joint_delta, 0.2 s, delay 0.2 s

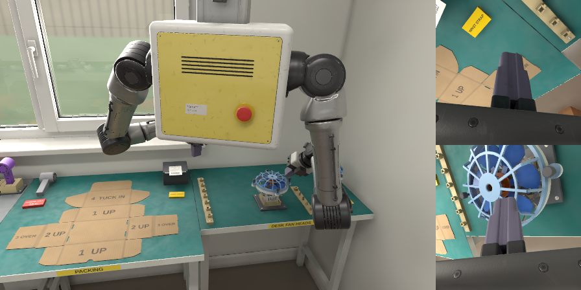R joints -11 13 5 111 46 -78 -5, 391 -234 936, 36 53 -77, 18 -85 -50, 0. L joints 24 33 -51 118 40 -104 17, 372 155 992, 0 1 -100, -67 -74 0, 0. Torso joints 543. Base. Camera -720 -105 1540, 90 14 -41, 17 -99 3

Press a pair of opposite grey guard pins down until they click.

R578624352486432464282501 L542379403399447523432501 B500500500
